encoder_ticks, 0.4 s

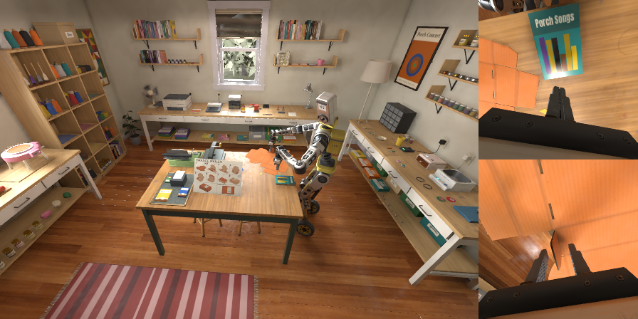R joints 59 16 -66 59 57 -87 38, 542 -125 49, 0 -1 -100, 0 100 -1, 40. L joints 39 71 -51 123 72 -90 47, 342 302 131, 0 0 -100, 0 100 0, 0. Torso joints 432. Base. Camera -3 1769 1234, 37 -74 -56, -89 -45 0
2725,2230,1297,2723,2702,1060,2481,40,2496,2853,1468,3447,2869,1023,2580,0,432,0,0,2048

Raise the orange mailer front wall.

2776,2258,1295,2789,2745,997,2514,40,2496,2853,1469,3446,2869,1022,2579,5,432,0,0,2048
